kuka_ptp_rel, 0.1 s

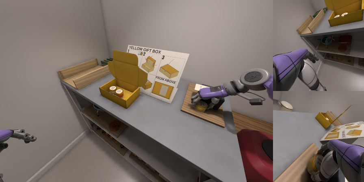R joints 103 99 -84 99 121 -52 -66, 415 -462 901, 11 -9 -99, 64 77 0, 46, tips 14 15 125, 24 77 126, 6 76 126, -10 40 66. L joints 24 72 18 144 65 -90 45, 372 291 950, -11 0 -99, -99 0 11, 96, tips 15 12 123, 23 -106 124, 6 -106 125, -10 -40 66. Torso joints 380. Base. Head -17 38. Camera 184 -24 1272, 76 -22 -62, -28 -96 0

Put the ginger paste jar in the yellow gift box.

R: GRIP(28.9)
R: SET_thumb({thumb_x 1.1, thumb_y 14.7, thumb_z -6.2})
R: SET_index({index_x -0.2, index_y -7.2, index_z -2.2})
R: SET_middle({middle_x 0.0, middle_y -6.5, middle_z -3.0})
R: SET_ring({ring_x 0.0, ring_y 0.0, ring_z -1.0})
L: PTP_REL {A1 -0.04, A2 -0.04, A3 0.06, A4 -0.02, A5 0.00, A6 -0.01, A7 -0.05}
